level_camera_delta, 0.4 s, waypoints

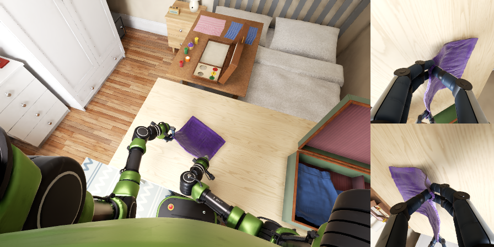R 88 929 259, 13 91 40, -63 39 -68, 0, tips 0 -9 146, 12 5 148, -12 4 146. L -75 928 413, 38 91 16, 63 -38 67, 0, tips 0 6 145, 12 -4 146, -12 -4 147. Base. Head 8 62. Camera 1029, 0 88 47, 100 0 0

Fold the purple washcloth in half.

R476538474505500495500t500531480i500474485m500477487 L476538474505500495500t500470480i500522488m500525486
